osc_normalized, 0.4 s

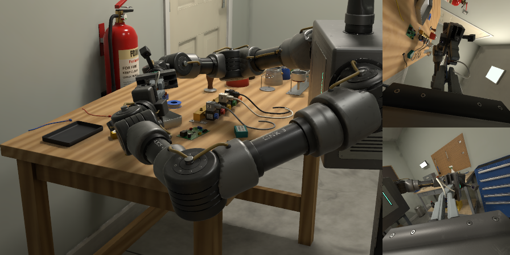R 535 -79 226, -15 98 11, 98 16 -15, 7. L 519 -34 213, -18 -98 2, 18 -1 98, 9. Base. Camera 318 1320 634, 9 -93 -35, -100 -9 -1

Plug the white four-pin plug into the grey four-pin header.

[0.019, 0.005, 0.120, -0.020, 0.005, 0.003, 1.00, 0.000, 0.000, 0.000, 0.000, 0.000, 0.000, 0.99, 0.000, 0.000, 0.000]
